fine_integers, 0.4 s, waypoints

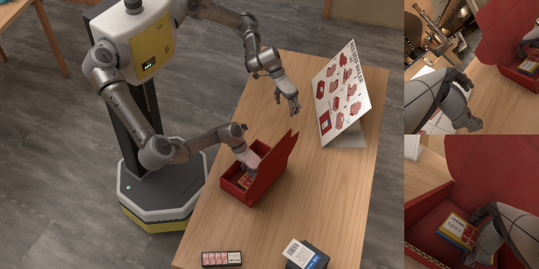R 626 1 32, 0 -1 -100, 100 0 0, 75, tips 11 5 134, 26 97 136, 7 96 135, -11 43 71. L 581 285 163, 9 0 -100, -98 17 -9, 75, tips 11 -6 134, 26 -96 135, 7 -97 135, -11 -43 71. Base. Camera 1189 -866 1592, -43 45 -78, 76 64 -5
62620,116,3223,22163,22168,-64,7549,1109,486,13396,2605,9667,13575,694,9643,13532,-1069,4325,7108,58068,28510,16265,-19757,23575,-901,7462,1123,-564,13386,2576,-9640,13529,701,-9651,13515,-1056,-4344,7090,0,0,0

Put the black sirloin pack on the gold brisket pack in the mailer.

62243,55,9000,22164,22170,-68,7670,1125,386,13398,2603,9779,13574,692,9804,13533,-1068,4325,7120,58062,28500,16272,-19756,23574,-900,7451,1128,-504,13385,2575,-9657,13528,695,-9598,13518,-1056,-4350,7091,18,-12,-4
